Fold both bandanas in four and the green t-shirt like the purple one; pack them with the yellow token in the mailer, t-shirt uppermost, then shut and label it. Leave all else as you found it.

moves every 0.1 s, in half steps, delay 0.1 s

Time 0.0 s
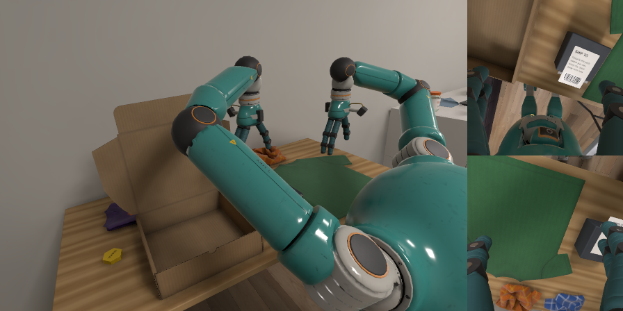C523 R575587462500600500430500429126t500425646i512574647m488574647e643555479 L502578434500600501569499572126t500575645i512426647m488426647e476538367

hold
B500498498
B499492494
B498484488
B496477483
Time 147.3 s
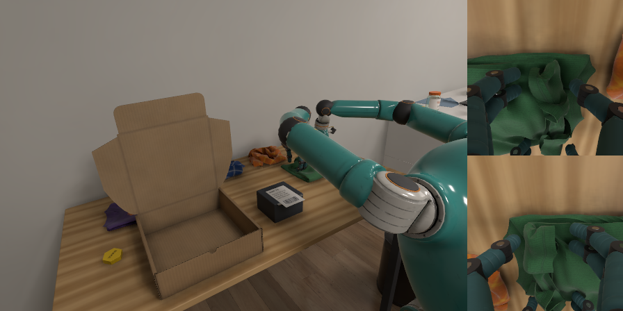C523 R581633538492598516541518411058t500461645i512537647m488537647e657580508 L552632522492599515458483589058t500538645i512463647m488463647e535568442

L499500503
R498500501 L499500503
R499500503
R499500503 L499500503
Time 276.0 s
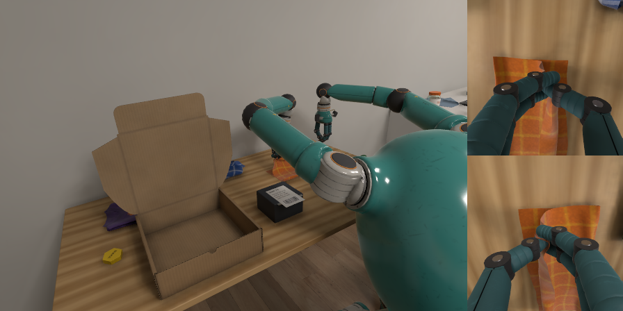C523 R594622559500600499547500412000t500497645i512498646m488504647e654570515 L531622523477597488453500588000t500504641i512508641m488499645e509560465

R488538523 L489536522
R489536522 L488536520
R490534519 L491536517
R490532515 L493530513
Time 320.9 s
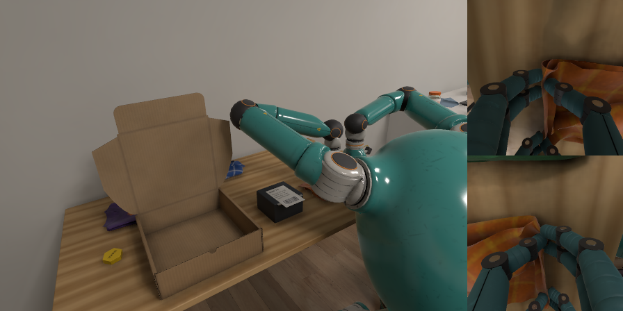C523 R597635474502600494548494412000t500494645i512502646m488504647e659568515 L572635461503600495453506588000t500507645i512491647m488492647e500555455

L496502497
hold
R504502503498502497500t500526484i500481489m500478488
Rt500514491i500492494m500490493
R503500501500502496500t500490499i500515500m500513499
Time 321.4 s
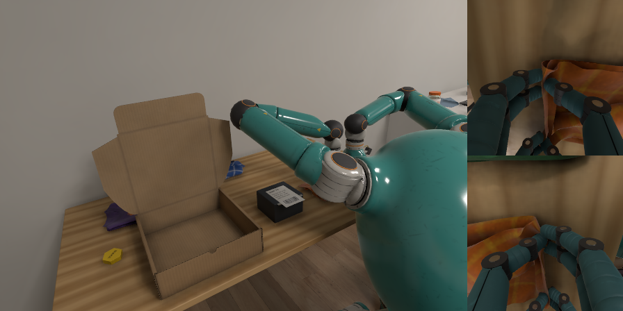C523 R597636474503600494547493412000t500494645i512502646m488504647e659568515 L572635461503600495453506588000t500507645i512491647m488492647e500555455

R502500499t500475501i500528501m500527500
R502500499499502498500t500470501i500527501m500526501
R501500497t500478501i500522501m500522501
R502500495497502499500t500490500i500511500m500511500
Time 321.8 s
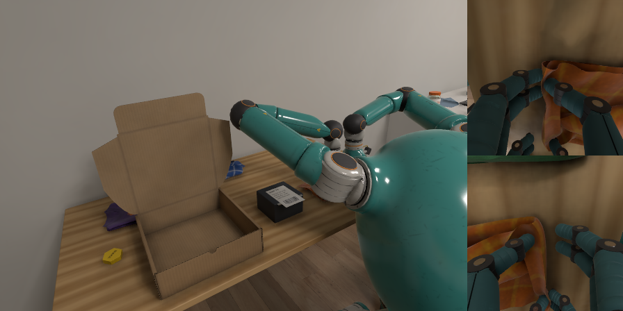C523 R598636474504600494547492412034t500473646i512525647m488525647e659568515 L572635461503600494453506588000t500507645i512491647m488492647e500555455

R504500491t500498500i500505500m500505500
R504500491499500498500m500501500
R505500493499500498500
R503500494497500499500
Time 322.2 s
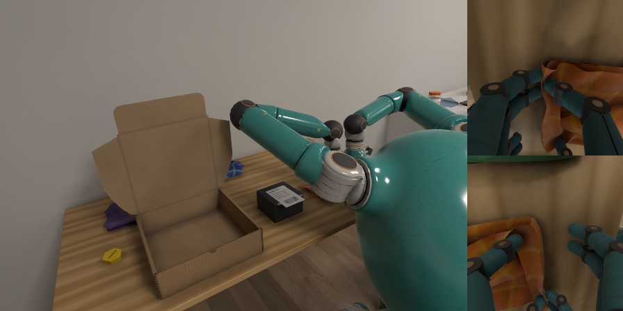C523 R598636472505600492546491412054t500464645i512535647m488535647e658569515 L572635461503600494453506588000t500507645i512491647m488492647e500555455

R503498494497500499500
R504498491497500499500
R504500491497500499500
R505500493
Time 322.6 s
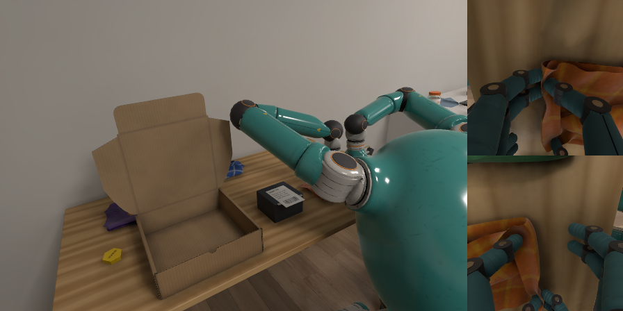C523 R599635470506599491546489412053t500464645i512535647m488535647e658569515 L572635461503600494453507588000t500507645i512491647m488492647e500555455

R503500494499500498500
R503500494498500497500
R503500494496500497500
R505498493
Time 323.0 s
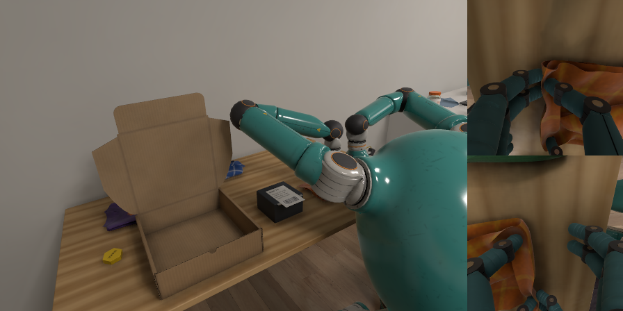C523 R600635469507599489546487412054t500464645i512535647m488535647e658569515 L572635461503600494453507588000t500507645i512491647m488492647e500555455

R504498491
R502498492497500499500
R504492495
R505484497
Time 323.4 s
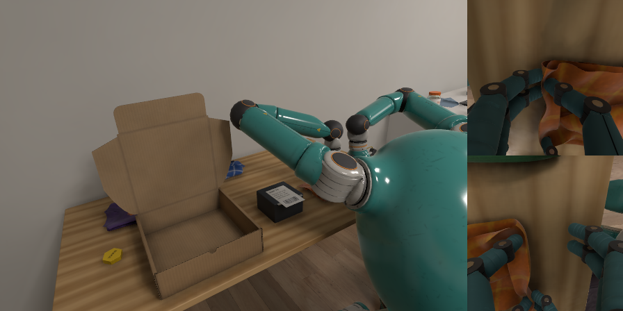C523 R601635467507599487546485412054t500464645i512535647m488535647e658569515 L572635461503600494453507588000t500507645i512491647m488492647e500555455

R505472502
R504462507e512472493
R501452518503500501500
R498448529
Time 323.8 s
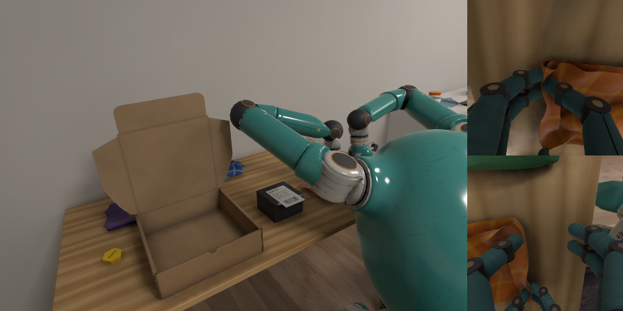C523 R602629467508599487546485412053t500464645i512535647m488535647e660566515 L572635461503600494453507588000t500507645i512491647m488492647e500555455

R490452544504500503500
R483458560506500503500
R471470571509500504500e505490497
R461482574509500504500e492492498
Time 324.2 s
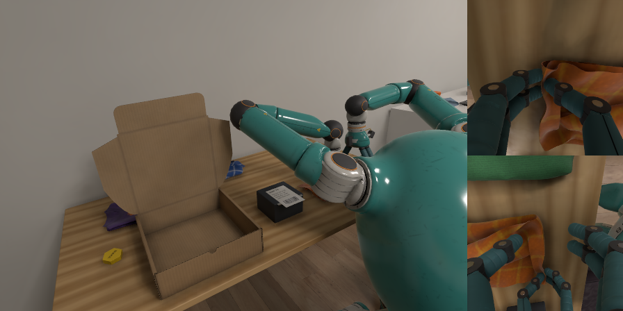C523 R600619477506599490546489412053t500464645i512535647m488535647e664561513 L572635461503600494453506588000t500507645i512491647m488492647e500555455

R455494571509500504500
R454504565509500504500
R457510551506500503500
R464508538506500503500
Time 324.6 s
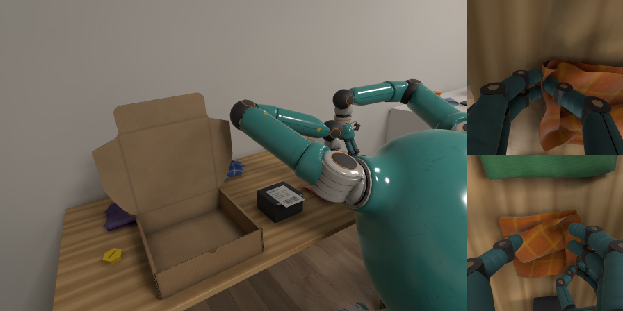C523 R591617492503600496546495411053t500464645i512535647m488535647e661561514 L572635461503600494453507588000t500507645i512491647m488492647e500555455

R475506525
R485506515504500503500
R492504507
hold
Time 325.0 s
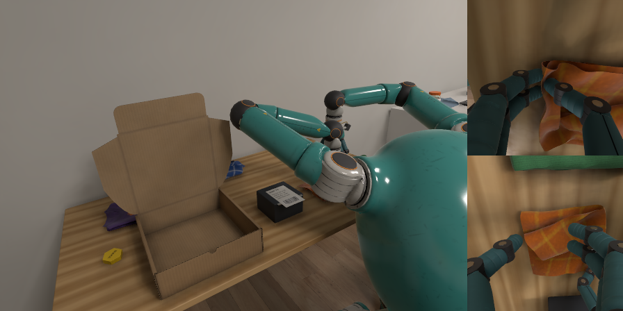C523 R585619498502600499546498411053t500464645i512535647m488535647e657563514 L572635461503600494453507588000t500507645i512491647m488492647e500555455

hold
hold
hold
R493500499498500501500
R482500496497500504500
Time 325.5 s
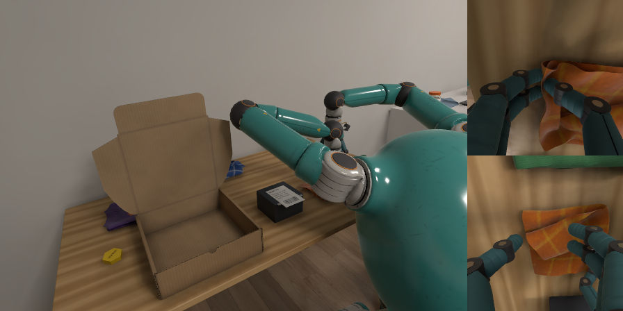C523 R585619499501600500546499411053t500464645i512535647m488535647e657563514 L572635461503600494453506588000t500507645i512491647m488492647e500555455

R468502492497500506500e483500498
R457502492496500509500e476502497
R450502489495498512500e471506498
R448504485495498512500
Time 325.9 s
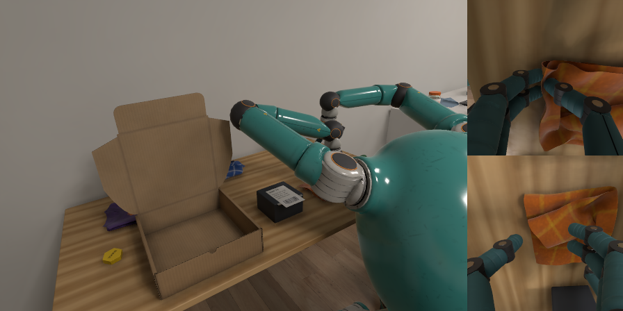C523 R577619497496600497547499411053t500464645i512535647m488535647e653564514 L572635461503600494453506588000t500507645i512491647m488492647e500555455

R450506484495500512500
R454510482495500512500
R453516478495500512500
R452524476496500509500
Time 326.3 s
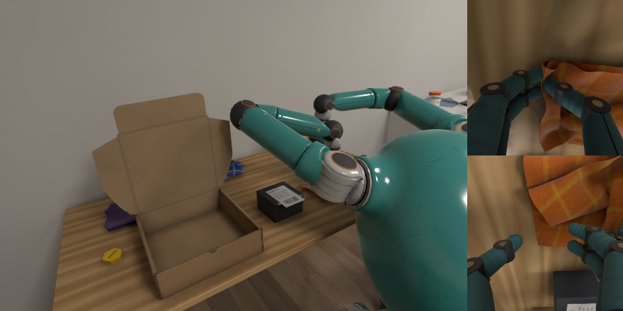C523 R566621493488599493547500412053t500464645i512535647m488535647e647567513 L572635461503600494453507588000t500507645i512491647m488492647e500555455

R459532479495500507500
R469538485497500506500e484522500
R484542493498500505500e494520501
R495542496e499518503
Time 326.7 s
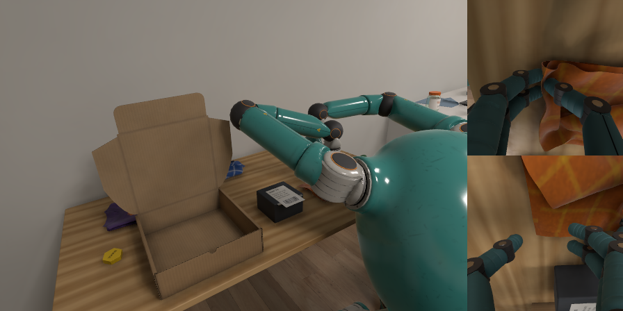C523 R558628490483598490547500412053t500464645i512535647m488535647e641571513 L572635461503600494453507588000t500507645i512491647m488492647e500555455

R500536500
R500526500
hold
hold
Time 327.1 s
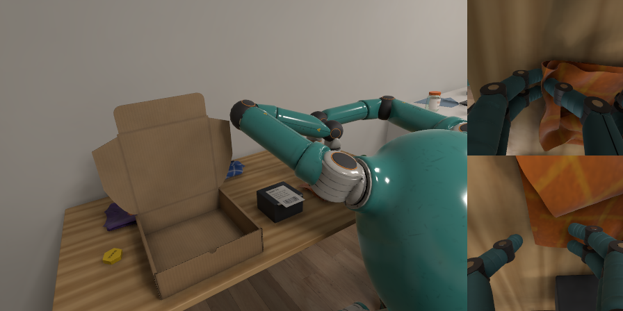C523 R558635489482598490547500412053t500464645i512535647m488535647e641575513 L572635461503600494453507588000t500507645i512491647m488492647e500555455

R500500500
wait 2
R501500502
R505502504
R508504510
R511506515
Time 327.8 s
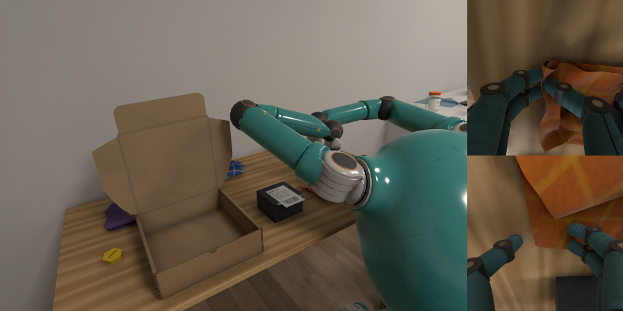C523 R558635490482598490547500412053t500464645i512535647m488535647e641575513 L572635461503600494453507588000t500507645i512491647m488492647e500555455

R514504517
R517502518500502500500
R518500520
R516500521
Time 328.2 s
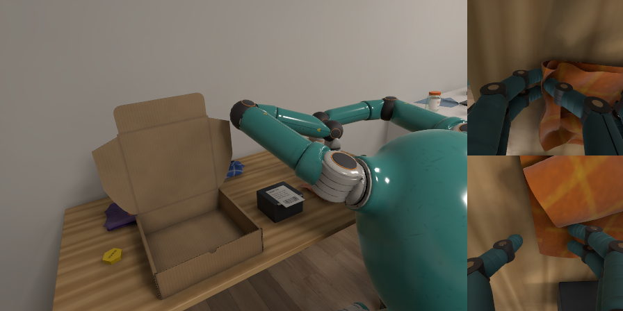C523 R561636493482598490547500412053t500464645i512535647m488535647e645576515 L572635461503600494453507588000t500507645i512491647m488492647e500555455

R516500521
R516500521
R518498520
R516498521
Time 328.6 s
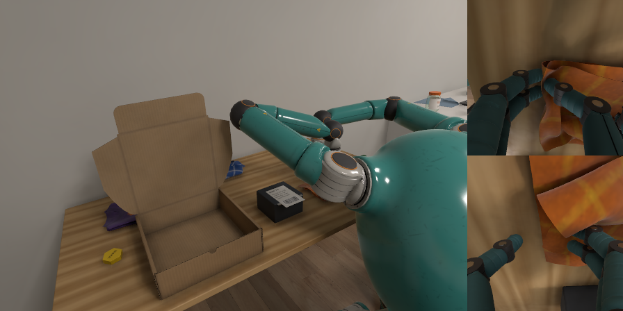C523 R565636498482598490547500411053t500464645i512535647m488535647e649577515 L572635461503600494453507588000t500507645i512491647m488492647e500555455

R516500521
R516500521
R516498521
R516498521
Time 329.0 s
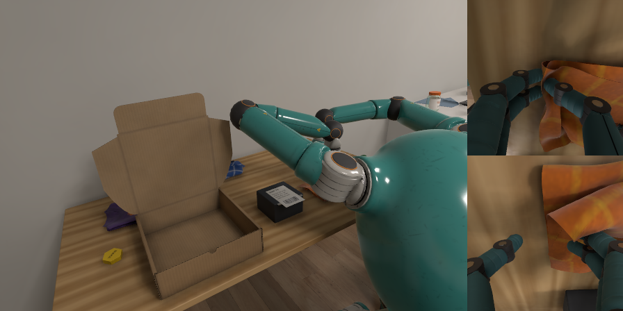C523 R568636502482598490547500411053t500464645i512535647m488535647e653577516 L572635461503600494453507588000t500507645i512491647m488492647e500555455

R515500519
R511500517
R509498511
R506498506e509490500
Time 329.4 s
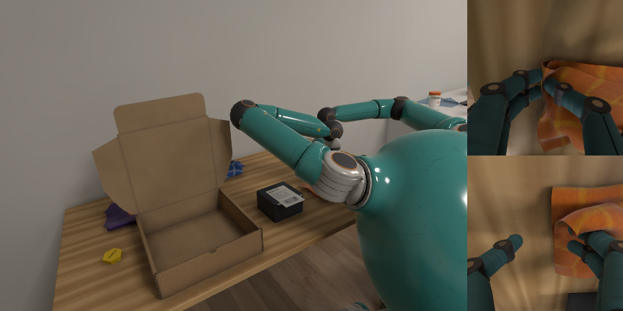C523 R572636506482598490547500411053t500464645i512535647m488535647e657578517 L572635461503600494453507588000t500507645i512491647m488492647e500555455

R502500503e504494500
Re500500500
hold
hold
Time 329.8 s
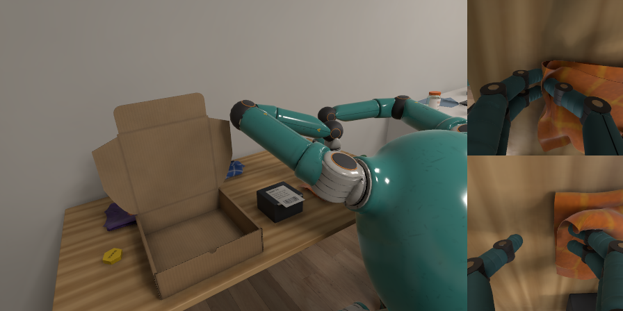C523 R572636507482598490547500411053t500464645i512535647m488535647e657577517 L572635461503600494453507588000t500507645i512491647m488492647e500555455

hold
R502498499
R502494499
R503488501
R504484500
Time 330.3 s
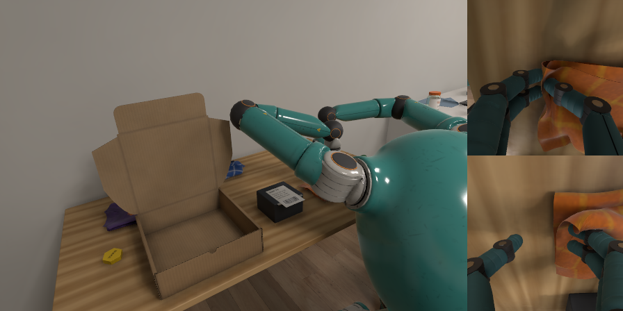C523 R573635507482598490547500411053t500464645i512535647m488535647e658577517 L572635461503600494453507588000t500507645i512491647m488492647e500555455

R508480502
R510478506500498500500
R513482507
R517486509
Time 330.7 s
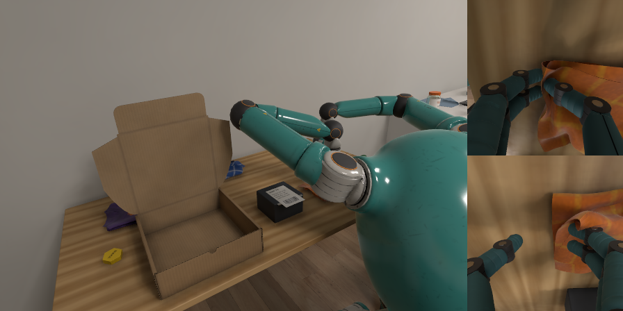C523 R574631507482598490547500412053t500464645i512535647m488535647e659575516 L572635461503600494453507588000t500507645i512491647m488492647e500555455

R520494512
R521502513
R521512513
R518516515
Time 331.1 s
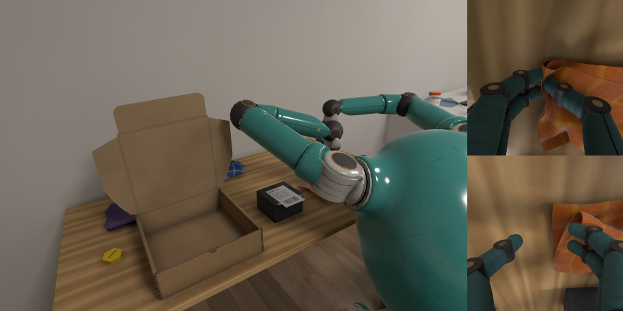C523 R578629510482598490547500412053t500464645i512535647m488535647e663575516 L572635461503600494453507588000t500507645i512491647m488492647e500555455

R514518513e516502500
R509512509
R505492504
R503474501
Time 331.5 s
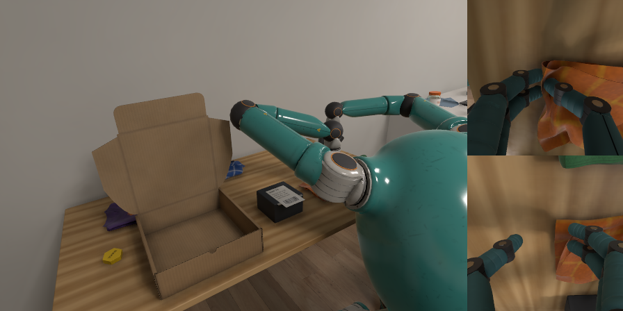C523 R581633512482598490547500412053t500464645i512535647m488535647e666575517 L572635461503600494453507588000t500507645i512491647m488492647e500555455

R499466498501500497500
R495468496503500494500
R491468489504500491500
R489468485504500491500
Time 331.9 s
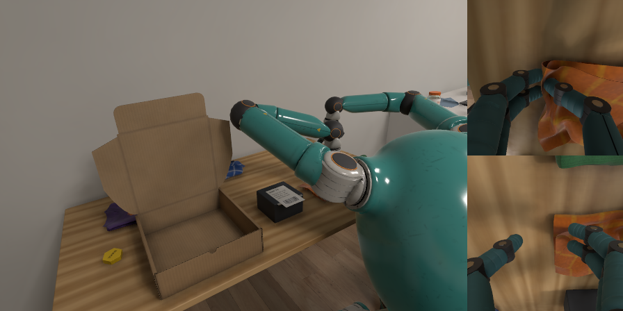C523 R581627512484598491547500412053t500464645i512535647m488535647e665572516 L572635461503600494453506588000t500507645i512491647m488492647e500555455

R488472486505500493500
R488478486504500495500
R492486490503500496500
R494492494501500497500
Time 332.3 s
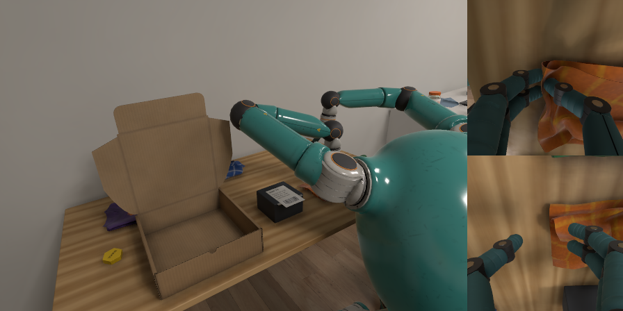C523 R579621509489599494547500412053t500464645i512535647m488535647e660568515 L572635461503600494453507588000t500507645i512491647m488492647e500555455

R496496497
hold
hold
R500500500500502500500
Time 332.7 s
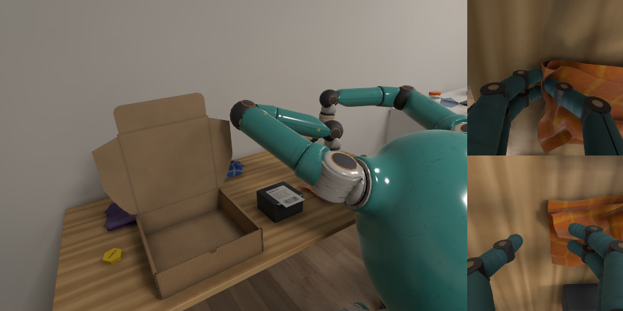C523 R578619508490599495547500412053t500464645i512535647m488535647e658567515 L572635461503600494453507588000t500507645i512491647m488492647e500555455

R501500497500506500500
R500500496501512497500
R499500494501518497500
R495502491501522497500e491486496
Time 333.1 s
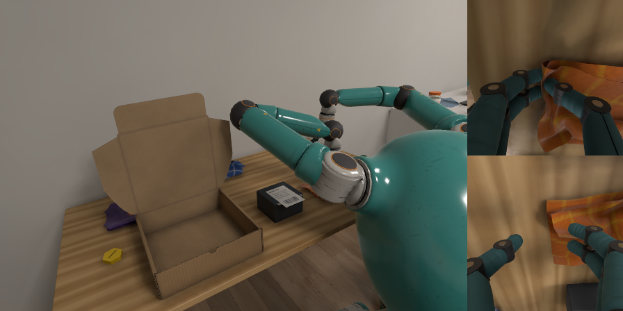C523 R578619508491600496541500409053t500464645i512535647m488535647e658567515 L572635461503600494453507588000t500507645i512491647m488492647e500555455

R496504489500528496500
R495504487500532496500
R495504487500534496500
R496504489502536495500
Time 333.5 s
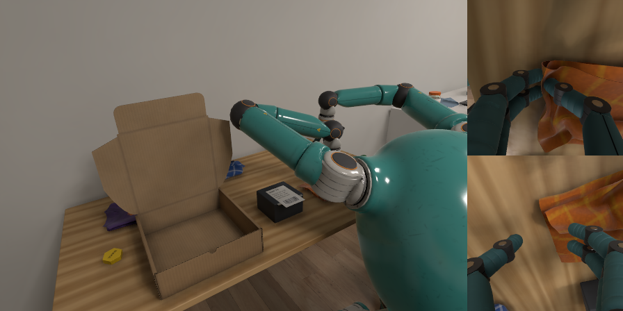C523 R577620505493600497521499402053t500464645i512535647m488535647e656564514 L572635461503600494453507588000t500507645i512491647m488492647e500555455

R496504489502536495500
R496504489502536495500
R496504489500536496500
R496506489500536496500e485490494
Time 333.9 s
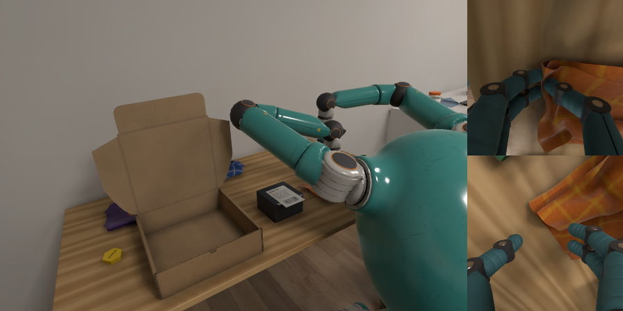C523 R576621503497600500494500400053t500464645i512535647m488535647e652563513 L572635461503600494453507588000t500507645i512491647m488492647e500555455

R496506489500536496500e487486493
R496506489502536495500
R494504490503536496500
R494506490501536497500
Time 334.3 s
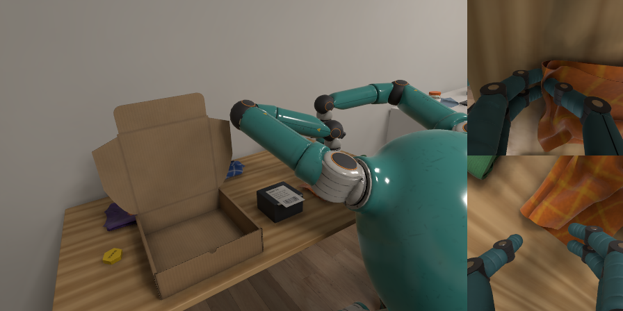C523 R576622500501600501467501405053t500464645i512535647m488535647e649561512 L572635461503600494453506588000t500507645i512491647m488492647e500555455

R496504489502536499500
R496506489503536498500
R496506489503536498500
R496506489503536498500
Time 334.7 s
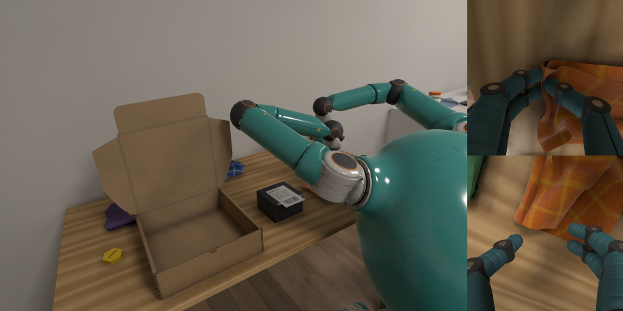C523 R574623498502600502443503418053t500464645i512535647m488535647e646560511 L572635461503600494453507588000t500507645i512491647m488492647e500555455

R496508489503536498500e487490493
R497510490501536497500e487490493
R497512495501534497500
R498514497503532498500
